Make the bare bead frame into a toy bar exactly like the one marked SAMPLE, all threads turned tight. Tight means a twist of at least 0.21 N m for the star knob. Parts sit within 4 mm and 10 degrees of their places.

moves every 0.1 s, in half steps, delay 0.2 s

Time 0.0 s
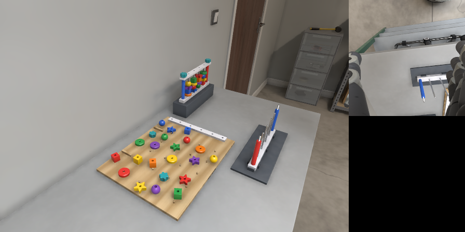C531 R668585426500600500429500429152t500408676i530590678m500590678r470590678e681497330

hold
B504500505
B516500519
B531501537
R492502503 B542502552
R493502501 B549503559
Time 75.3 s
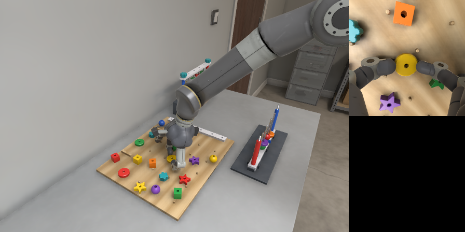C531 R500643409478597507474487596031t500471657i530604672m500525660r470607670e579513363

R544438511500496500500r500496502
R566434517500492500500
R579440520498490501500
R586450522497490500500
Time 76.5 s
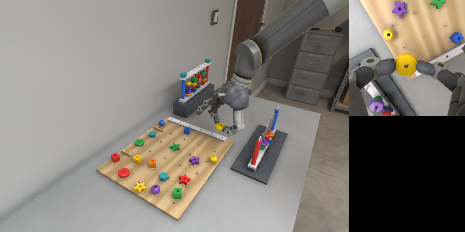C531 R547613421476597503456487589031t500471658i530600674m500525660r470601674e615482367

R595478525499488498500
R597482524499490498500
R598486525500490500500
R596492526500490500500
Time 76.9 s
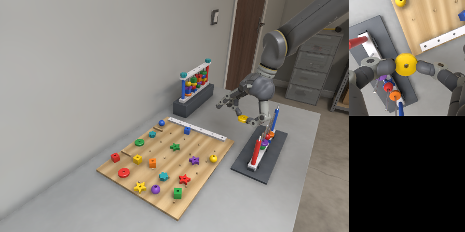C531 R568608426476597500447487584031t500471658i530600674m500525660r470601674e628476367

R597498524499490498500
R582508520499492498500
R557520514e528506519
R531520507
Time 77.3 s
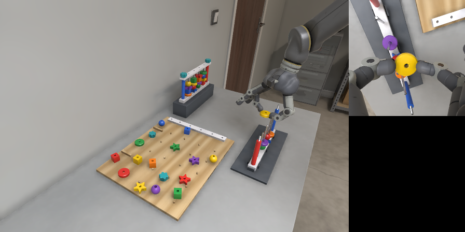C531 R589607432476597499441487580031t500471658i530600674m500525660r470601674e639474367

R511510504
hold
hold
hold
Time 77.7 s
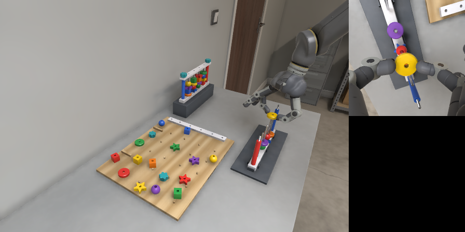C531 R595610433476597498440487579031t500471658i530600674m500525660r470601674e643475370

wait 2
R499502498
R499504498
R499504498
R500504500
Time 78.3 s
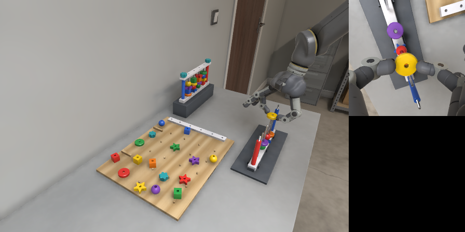C531 R595610433477597498441487579031t500471658i530600674m500525660r470601674e643475370

R500506500
R500506500
R500506500
R500506500
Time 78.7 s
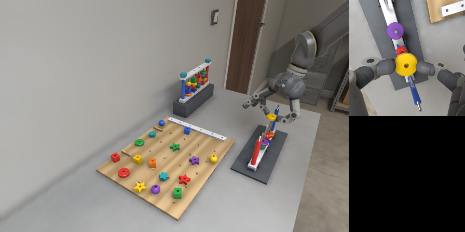C531 R595611433477597498441487579031t500471658i530600674m500525660r470601674e643475371

R500508500
R500512500
R500524500
R500538500
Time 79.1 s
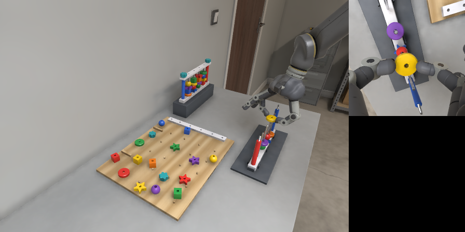C531 R595613433477597498441487579031t500471658i530600674m500525660r470601674e642476372

R500550500
R500554500
R500548500
R500538500
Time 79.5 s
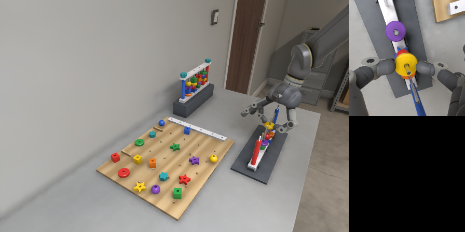C531 R595623433477597498441487579031t500471658i530600674m500525660r470601674e641479377

R500522500
Rt500502500m500494497
hold
hold
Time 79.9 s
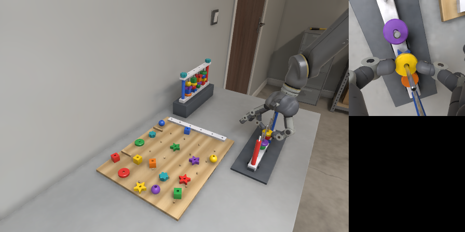C531 R595630433477597498441487579031t500471658i530600674m500525660r470601674e640484382

hold
Rt500499505i500504498m500502506r500503498
Rt500479517i500512493m500524518r500512493
Rt500457521i500516490m500551520r500519488
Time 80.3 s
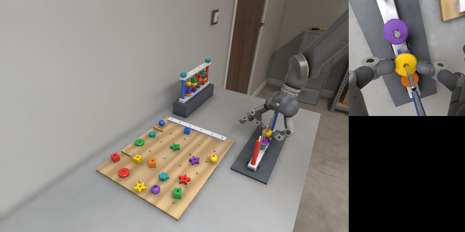C531 R595629433477597498441487579031t500470658i530600674m500524660r470601674e640484382

Rt500445512i500515489m500558510r500519487
Rt500459502i500511491r500513490
Ri500509492m500518497
Rt500490497m500506498
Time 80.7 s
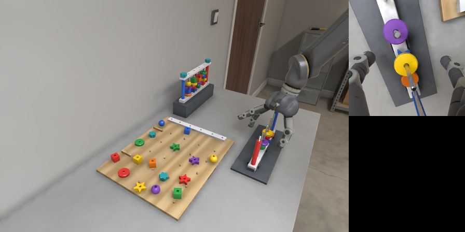C531 R595630433477597498441487579134t500423680i530617663m500580681r470621661e640484382

hold
R500496500t500501499m500497500
R502478499t500511500m500488500
R502456499t500510499
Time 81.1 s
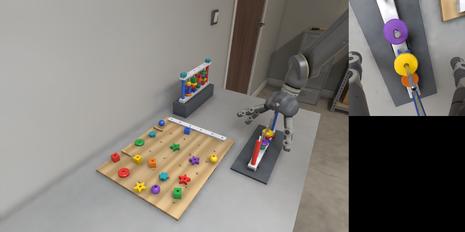C531 R595629433477597498441487579152t500408676i530624657m500590678r470624658e640484382

R500430500t500509499m500491499
R499412498t500508499m500490499
R495406496500498500500t500507499m500489499
R485408491498496501500t500507500m500489500
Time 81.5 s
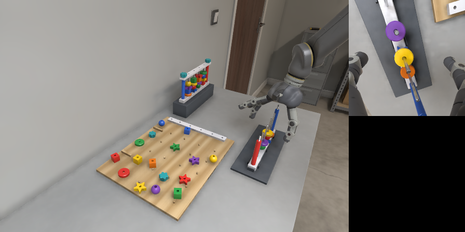C531 R595618433476597499441487579132t500420676i530624657m500576678r470624658e642479376

R463422475497490500500t500507500m500488500
R440440458499484498500t500507500m500487500
R426464446500480500500t500508500m500488500
R419482441500480500500t500509500m500488500
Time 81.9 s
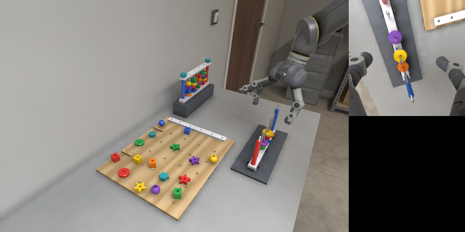C531 R590599429476597497436487576109t500429676i530625657m500561678r470624658e643471364

R416498441500478500500t500509500m500488500
R415506442498478501500t500509500m500488500
R415512442498478501500t500510500m500488500
R417518443500476500500t500510500m500488500
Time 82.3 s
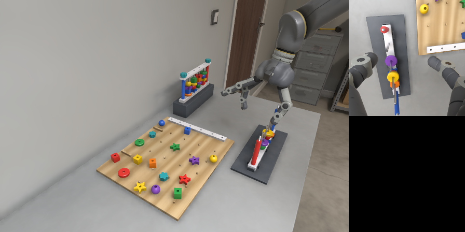C531 R574595418477597494426487566088t500437676i530625657m500548678r470624658e638469359

R419522441500476500500t500510500m500488500
R420524443500476503500t500511500m500495500
R419528444500476503500t500511500m500495500
R419530444500476500500t500512500m500496500
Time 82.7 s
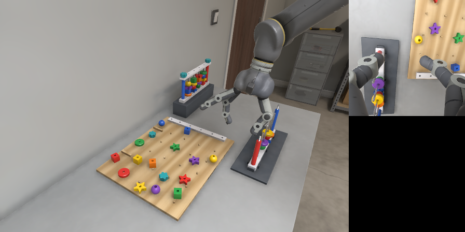C531 R553600403479597489414487550059t500449676i530625657m500532678r470624658e630472361

R420532446501476502500t500512500
R421536444501476502500t500513499
R424538445501476502500t500502499i500499501m500496499r500500499
R423540446500478503500t500503499i500495505m500492498r500497502
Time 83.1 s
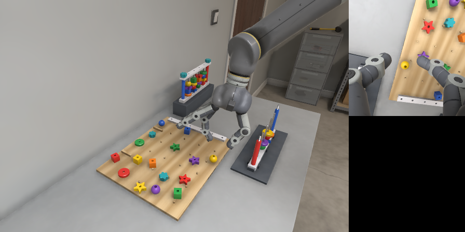C531 R537606392481597486407487535044t500461676i530625657m500528678r470624658e619478364

R424544448498478501500t500501500i500501500m500499500r500501499
R427548448500480500500t500504500i500499501m500498500r500503497
R431554450501482502500t500502500i500502498m500505501r500506494
R436556453500482503500m500501500
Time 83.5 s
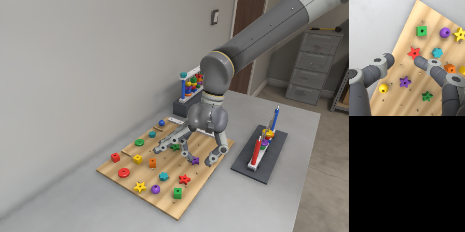C531 R518616378485597482402487516033t500467676i530623658m500523677r470619662e605487367

R455552469500488503500t500502500m500504501r500505496
R475542484i500503497
R491522495
R499506498501500502500r500504496
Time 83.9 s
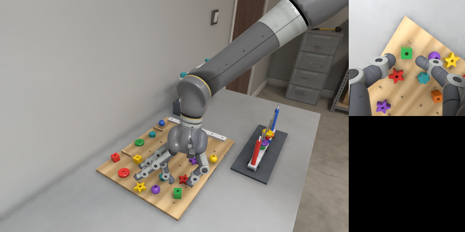C531 R506628369486597480401487505034t500469676i530622659m500526678r470620661e592499367

Ri500504496r500503497
hold
Rr500504496
hold
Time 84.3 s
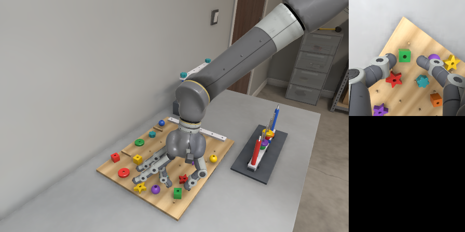C531 R506630369486597481401486505034t500470675i530622659m500527678r470622659e590500367

hold
R500510500
R500522500500502500500
R498528501
R501528502
R501524502
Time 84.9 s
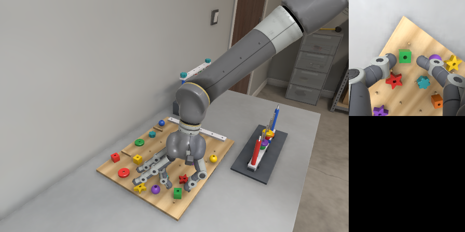C531 R505632369485597481401486506034t500470675i530622659m500527678r470622659e590502368

R500518500t500503500i500503497m500495500r500503498
R499512498t500511500
Rm500495500
Rt500504500i500503497m500495500
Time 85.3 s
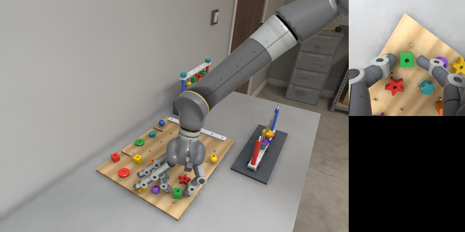C531 R506638369486597481401486506033t500470675i530622660m500526678r470623659e588505369

R501500502m500499500
Rt500502499i500503498m500493498r500499501
R500500500t500507498i500499501m500488496r500493506
Rt500509496i500494505m500485494
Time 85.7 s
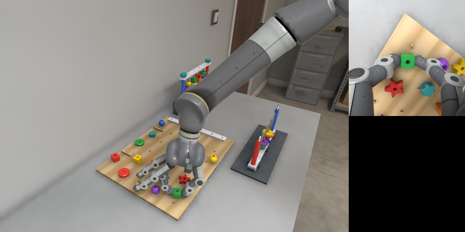C531 R505638369485597481401486506022t500477676i530621661m500522679r470625657e588505369

Rt500509497i500492506m500487495r500492506
Rt500510497i500491507m500486495r500492506
Ri500493505r500492506
Ri500492505r500492505
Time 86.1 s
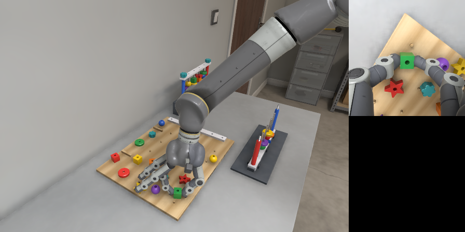C531 R505639369485597481401486506019t500478675i530616664m500520678r470618663e588505369

Ri500495503r500492505
Ri500495503r500492505
R500496500i500494503r500492505
R500490500r500492504
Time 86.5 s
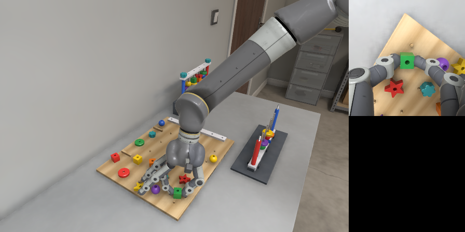C531 R505639369485597481401486506019t500478676i530607670m500520678r470607670e588505369

R504474502i500495502
R509460505i500495502r500496502
R529446521500504500500i500495502r500497501e539462505
R550438535500508500500
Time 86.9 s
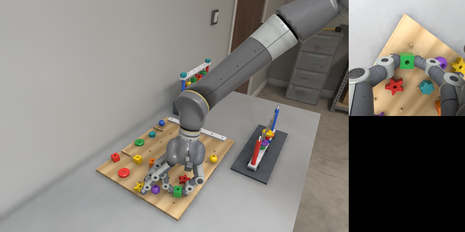C531 R506637369485597481401486506019t500478676i530601673m500520678r470599675e589503368

R567440547500512500500
R574450549499512498500
R576458552499514498500
R576462555499516498500
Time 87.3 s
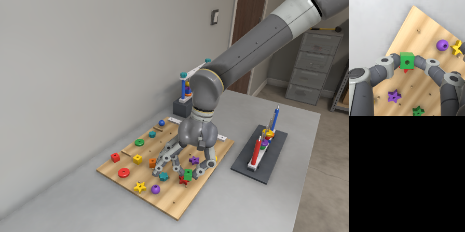C531 R516623376484597482402485511019t500478676i530596675m500520678r470595676e600493369

R579466556499516498500
R579470556499516498500
R580472557499516498500
R580472557499516498500
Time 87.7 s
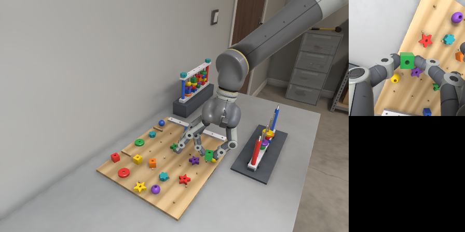C531 R533614388482597484404486523019t500478676i530596676m500520678r470595676e614483369

R581474556500516500500
R581476556502516499500
R583478557499516498500
R583482557499516498500
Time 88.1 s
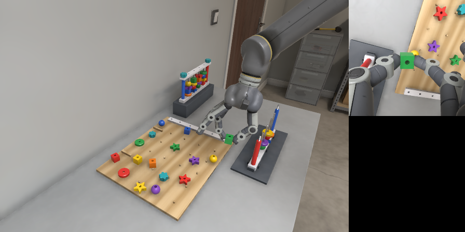C531 R550608401480597486407486535019t500478676i530596676m500520678r470595676e627477368

R581484559499516498500
R581484556499516498500
R583488557502514499500
R583492557502514499500
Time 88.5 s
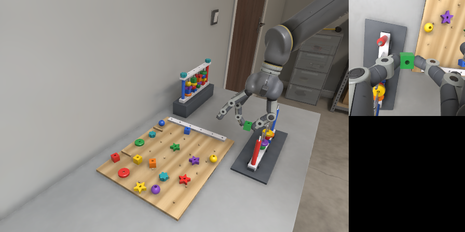C531 R569604414478597488412486546019t500478676i530596676m500520678r470595676e636474367

R583498557500514500500
R577504554500512500500
R560514542
R535520526499502498500
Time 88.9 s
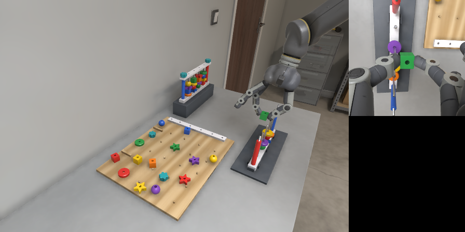C531 R587602427477597491418486556019t500478676i530596676m500520678r470595676e643473367

R515516513
R505506504
hold
hold
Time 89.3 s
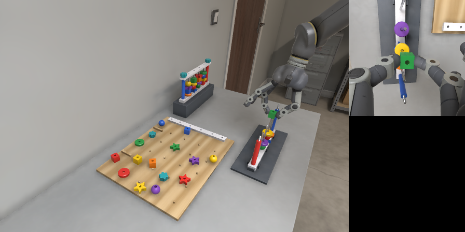C531 R596605434477597491420487558019t500478676i530596676m500520678r470595676e646475372

hold
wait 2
R499502498
R499504498
R499504498
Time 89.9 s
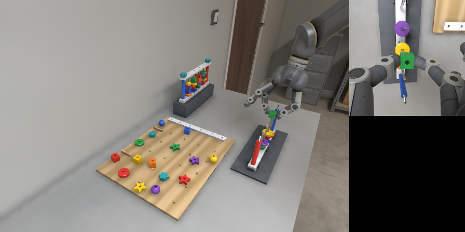C531 R596605434477597491420487558019t500478676i530596676m500520678r470595676e646475371

R502504499
R502506499
R500506500
R498506501
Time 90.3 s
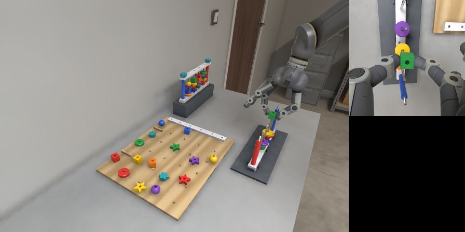C531 R596606433477597491420487558019t500478676i530596676m500520678r470595676e646475372

R500506500
R500508500
R500512500
R500520500t500510496i500499501m500487496
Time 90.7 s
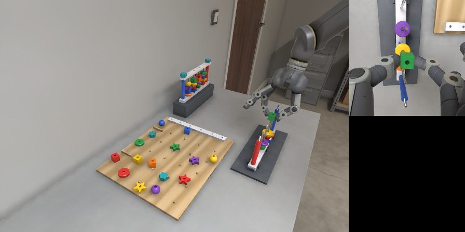C531 R596608433477597491420487558019t500478676i530596676m500520678r470595676e645476373

R500530500
R500540500
R500544500
R500538500
